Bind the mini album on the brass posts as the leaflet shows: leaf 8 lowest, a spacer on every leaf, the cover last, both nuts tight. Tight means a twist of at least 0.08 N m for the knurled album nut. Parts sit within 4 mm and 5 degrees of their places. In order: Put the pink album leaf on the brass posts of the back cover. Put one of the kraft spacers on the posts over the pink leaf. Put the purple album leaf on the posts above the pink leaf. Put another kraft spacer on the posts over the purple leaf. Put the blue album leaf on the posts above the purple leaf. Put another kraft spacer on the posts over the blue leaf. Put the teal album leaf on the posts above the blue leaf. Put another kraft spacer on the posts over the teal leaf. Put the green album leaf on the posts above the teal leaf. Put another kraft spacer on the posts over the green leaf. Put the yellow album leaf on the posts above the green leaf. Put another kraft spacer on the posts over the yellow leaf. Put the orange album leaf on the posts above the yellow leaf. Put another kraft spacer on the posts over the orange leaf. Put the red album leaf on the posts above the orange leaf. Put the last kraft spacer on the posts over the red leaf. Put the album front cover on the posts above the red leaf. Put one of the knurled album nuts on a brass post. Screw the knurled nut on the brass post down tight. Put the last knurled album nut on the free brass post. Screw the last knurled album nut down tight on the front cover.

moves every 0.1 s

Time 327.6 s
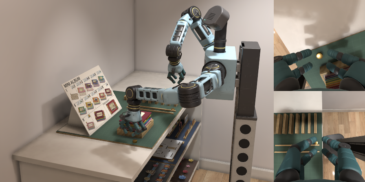C519 R553671779517588545593500464011t519487630i519514631m481514631r481486631e575582812 L488710671493600493427500568032t519524609i519476609m481476609r481524609e550642627

L500524499e495502503
L500531500
L501528500
L501520500
L502513501
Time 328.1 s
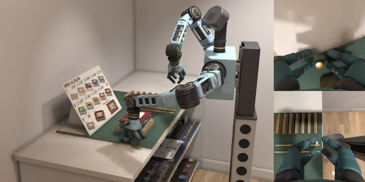C519 R553671779517588545593500464011t519487630i519514631m481514631r481486631e575582812 L487721670494600493426500568032t519524609i519476609m481476609r481524609e549643628

L501506501
hold
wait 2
L502499502
L503499503
Lr500499500
